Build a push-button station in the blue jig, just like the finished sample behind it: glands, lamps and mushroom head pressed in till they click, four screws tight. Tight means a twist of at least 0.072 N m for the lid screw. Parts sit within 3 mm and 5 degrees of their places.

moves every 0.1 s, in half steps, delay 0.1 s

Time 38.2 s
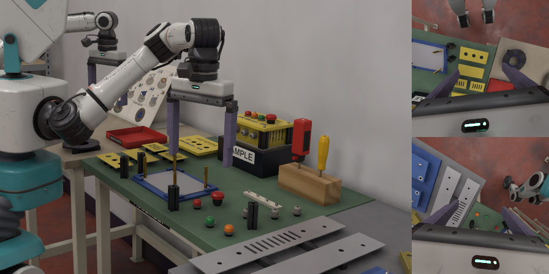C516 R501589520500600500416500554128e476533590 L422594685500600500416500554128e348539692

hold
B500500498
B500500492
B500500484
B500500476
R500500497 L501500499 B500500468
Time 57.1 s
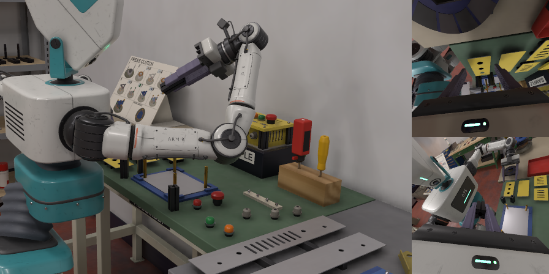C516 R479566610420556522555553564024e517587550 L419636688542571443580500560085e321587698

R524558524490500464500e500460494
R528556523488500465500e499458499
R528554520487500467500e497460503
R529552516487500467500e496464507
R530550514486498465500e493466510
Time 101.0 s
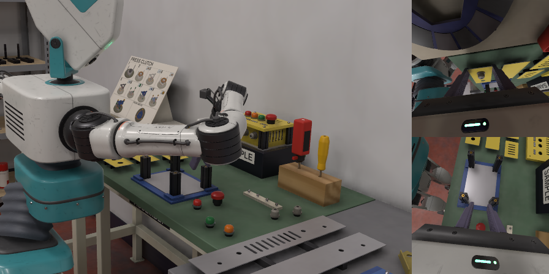C516 R503623609470586540580500560040e511574509 L419645689542571443581500559069e322586699

R584520449e489504476
R585520451
R585522451
R585522451
R585522451
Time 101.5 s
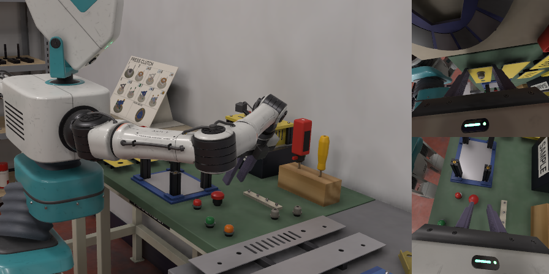C516 R527629594470586540580500560040e508577503 L419645689541571443581500559069e322586699

R584522452
R583522453
R577520457
R559516467
R539510478
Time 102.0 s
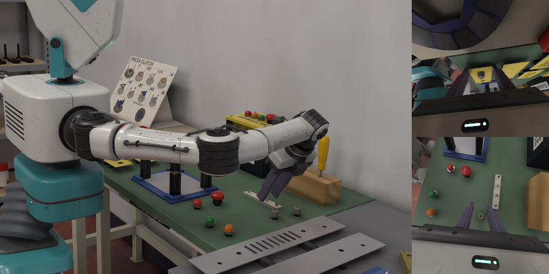C516 R549635581470586540580500560040e510580507 L419645689541571443581500559069e322586699

R519504491
hold
R500502500500500500500
R500500500
hold
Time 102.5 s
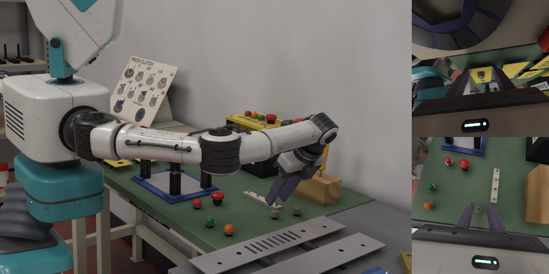C516 R553636579470586540580500560040e511580509 L419645689541571443581500559069e322586699

hold
R497518500
R496534499e495504493
R496536499
R497526500
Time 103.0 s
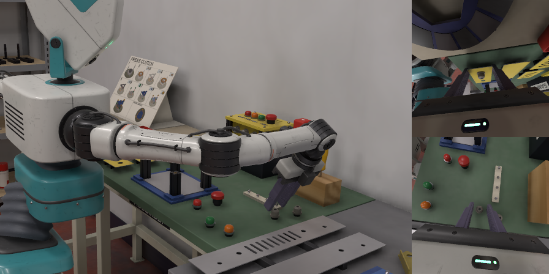C516 R552640579470587540580500560040e511581509 L419645689541571443581500559069e322586699

R499516499
hold
hold
R500500500500500500460
hold
hold
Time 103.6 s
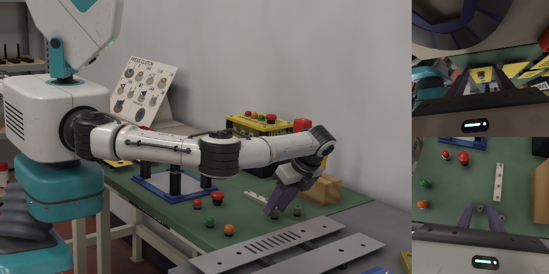C516 R552643579470586540580500560039e511582508 L419645689541571443581500559069e322586699

hold
hold
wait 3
R482490514
R462480530
R447470544
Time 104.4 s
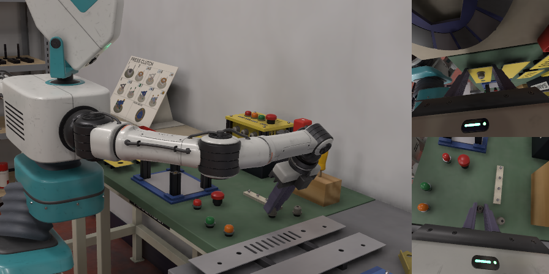C516 R549642581470587540580500560020e511582508 L419645689541571443581500559069e322586699

R435464554500500500500
R428462556
R428460556
R429460557e502480507
R428460559
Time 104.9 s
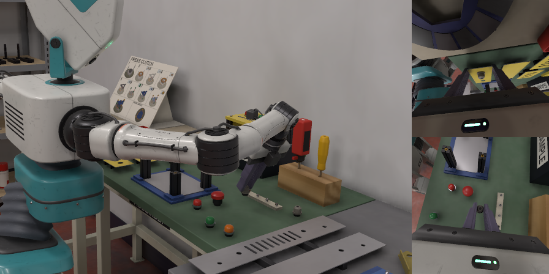C516 R531632596471587540580500560020e510579506 L419645689541571443581500559069e322586699

R425460559
R426464557
R426466557
R425470559
R424474560e511476542
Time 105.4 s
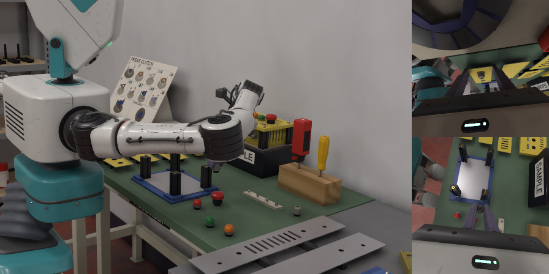C516 R510621613470587540580500560020e512574512 L419645689541571443581500559069e322586699

R425480562e511476548
R424484560e510478552
R422490562e508478556
R422494562
R422500562
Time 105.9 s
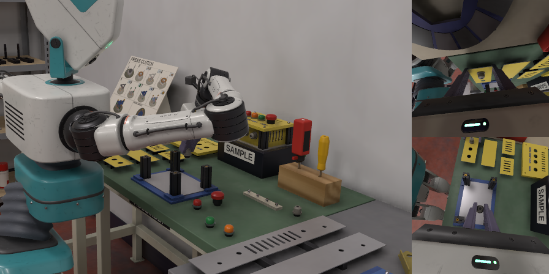C516 R488617630470587540580500560020e515567527 L419645689541571443581500559069e322586699

R422506562
R422510562
R424514560e491482575
R425518562e485482579
R425524562
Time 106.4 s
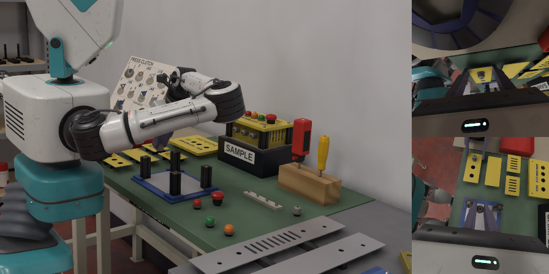C516 R466620647470587540580500560020e514562548 L419645689541571443581500559069e322586699

R425528559
R426530560
R426530560
R428530559
R428530559
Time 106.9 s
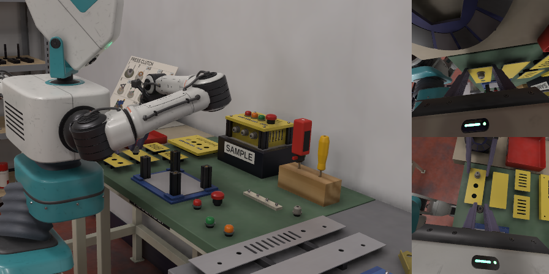C516 R445628664470587539580501560020e507561573 L419645689541571443581500559069e322586699

R429530557e453504573
R435528554e451504566
R451520542
R469514528
R487506515
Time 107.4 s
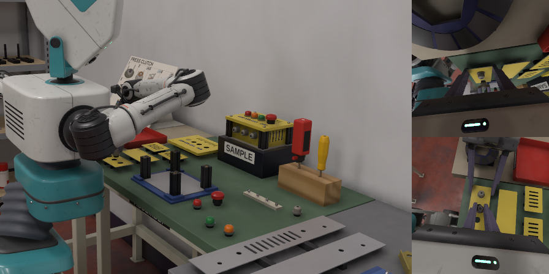C516 R428635678470587540580500560020e494563592 L419645689541571443581500559069e322586699

R496502504
hold
hold
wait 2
R501512499501500501500
R503524497
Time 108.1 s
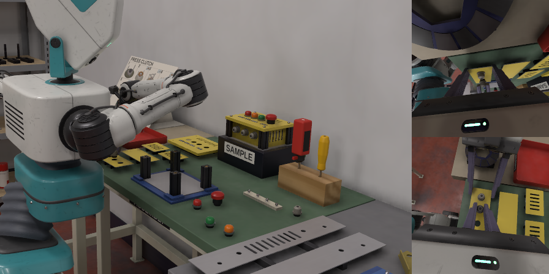C516 R427636679470586540580500560020e492563594 L419645689541571443581500559069e322586699

R501524499
R501522499
R500520500
R500524500
hold
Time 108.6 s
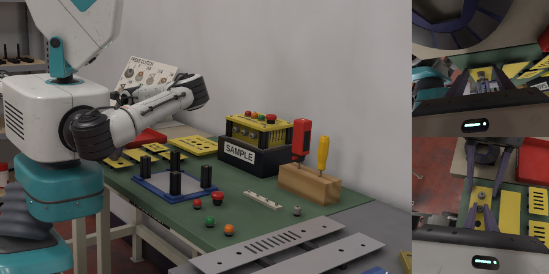C516 R427640679469585542580500560020e493566594 L419645689542571443581500559069e322586699

R500522500497500497500
hold
hold
R501512499
R501504499497500497519
R501502499
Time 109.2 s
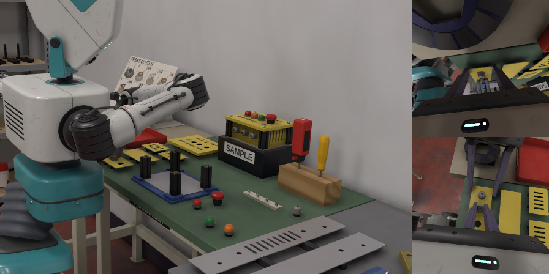C516 R427640679469585542580500560020e493566594 L419645689542571443581500559069e322586699

hold
hold
hold
hold
hold
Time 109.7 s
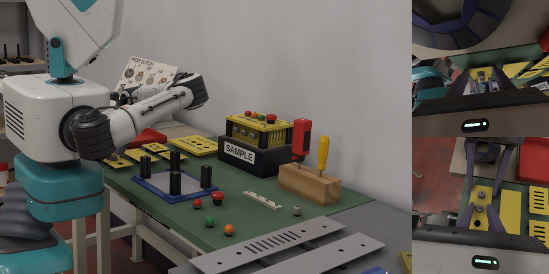C516 R427641679470586541580500560039e493565594 L419645689541571443581500559069e322586699

hold
R500472500
R504446496
R526440483
R551446468500502500500
R570464456
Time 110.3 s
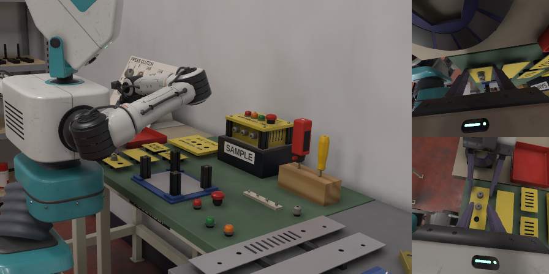C516 R431630676470586541581499559039e495561591 L419645689542571443581500559069e322586699

R580482448499502501500
R582490445499504501500
R584492444
R585490445499502499500e536504419
R585490445e529504421
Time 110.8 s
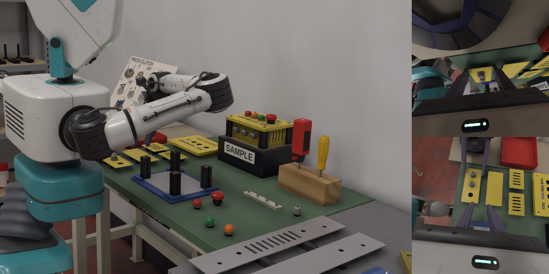C516 R453625661471586542582500557039e508561570 L419645689542571443581500559069e322586699

R585492445499502499500e526510418
R585494445499504501500e520514421
R582494445499504501500
R585496445
R585498445499502499500
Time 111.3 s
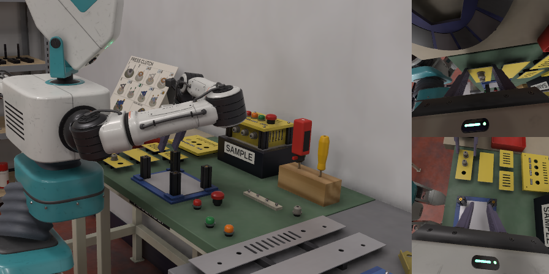C516 R477622646472586543584500554039e515564546 L419645689542571443581500559069e322586699

R585500445499504499500
R584500446
R585504445499504499500
R585506445
R585506445500502500500e492510455
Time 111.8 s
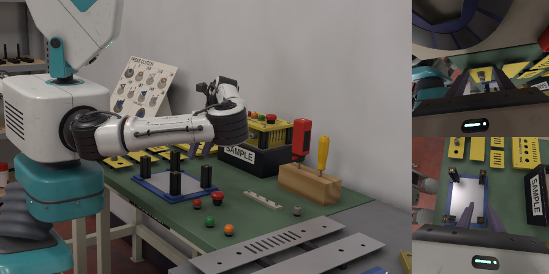C516 R501623630474586543586500552039e516570528 L419645689542571443581500559069e322586699

R584510446500504500500
R585512445
R585514445499502499500
R584514446499504499500
R584516446
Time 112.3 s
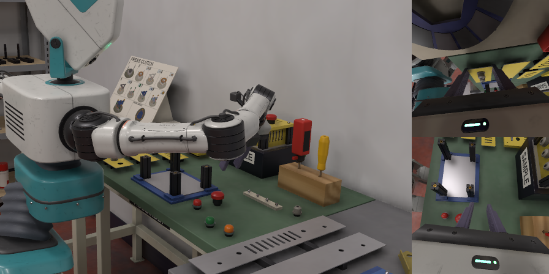C516 R525626615475586544587500550039e514574516 L419645689541571443581500559069e322586699

R582518445499502499500
R584520446499504499500e500504497
R584520446e503504506
R584518446500504500500e505504513
R582520445
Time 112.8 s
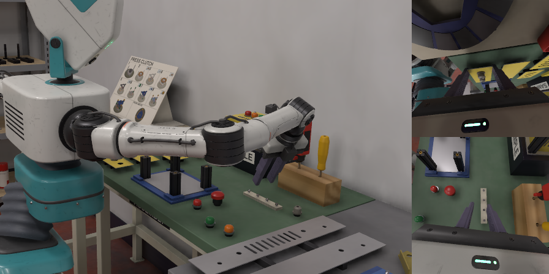C516 R549631599476586545588500547039e513577514 L419645689541571443581500559069e322586699

R581518449499504499500
R576518452
R558516463499502499500
R538510475
R519504488
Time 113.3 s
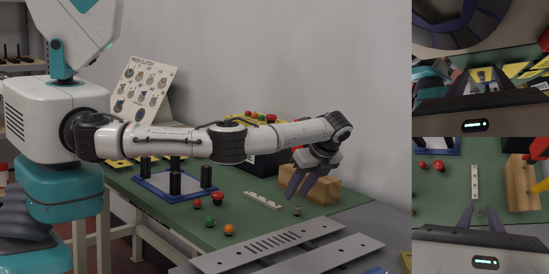C516 R568635587477586545589501545039e516579523 L419645689541571443581500559069e322587699

hold
hold
hold
hold
R499518499499502499500
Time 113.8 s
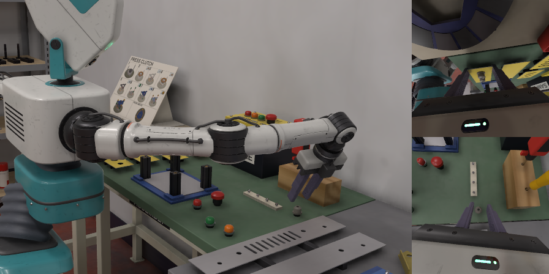C516 R569635586477586545589500545039e516580525 L419645689541571443581500559069e322587699

R497534497
R497538497
R499530499
R499516501
hold
